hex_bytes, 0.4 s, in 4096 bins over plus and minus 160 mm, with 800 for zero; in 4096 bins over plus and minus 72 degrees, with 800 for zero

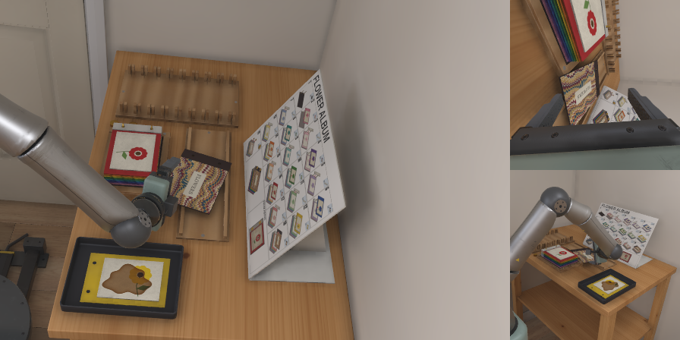R -56 1013 895, 26 40 88, 11 -92 39, 105. Camera 1093, 10 72 69, 99 -13 0

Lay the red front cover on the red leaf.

80273F8FD77E8038020B9
